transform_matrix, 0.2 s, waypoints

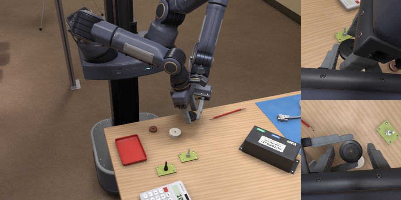R 586 106 111, 15 28 -95, 79 -61 -5, 64. L 580 109 100, 70 -45 -56, -53 -85 1, 44. Camera 1400 -280 867, -76 22 -61, 28 96 0
right matrix: 0.593 0.791 0.152 0.586 0.743 -0.610 0.277 0.106 0.312 -0.051 -0.949 0.111; gripper: 0.064
left matrix: 0.477 -0.534 0.698 0.580 -0.294 -0.845 -0.447 0.109 0.829 0.008 -0.560 0.100; gripper: 0.044

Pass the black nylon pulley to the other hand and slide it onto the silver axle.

right matrix: 0.593 0.791 0.153 0.591 0.742 -0.610 0.277 0.095 0.313 -0.051 -0.949 0.127
left matrix: 0.470 -0.534 0.702 0.579 -0.291 -0.845 -0.448 0.110 0.833 0.007 -0.553 0.097; gripper: 0.034
